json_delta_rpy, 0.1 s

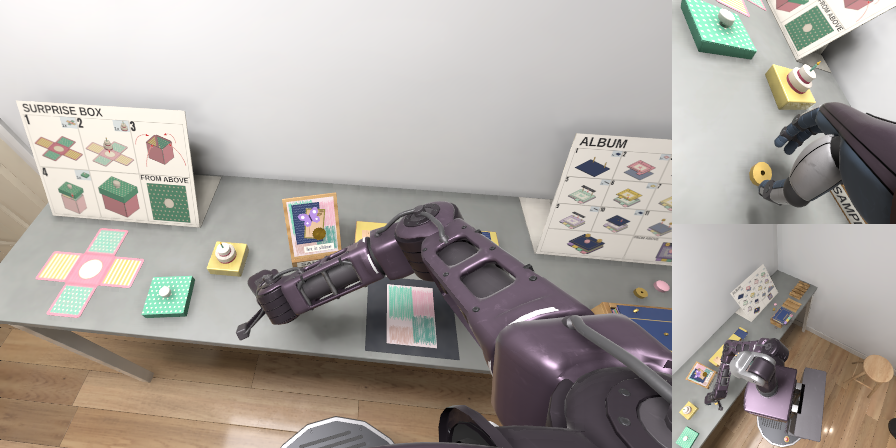R 443 60 888, 0 0 -100, 94 35 0, 37, tips 13 15 105, 20 64 106, 6 64 105, -8 34 55, -18 33 50. Base. Camera 122 -19 1575, 57 -14 -81, -24 -97 0

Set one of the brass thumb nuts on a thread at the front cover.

{"arm": {"position": {"x": -0.1, "y": -0.3, "z": -5.4}}}
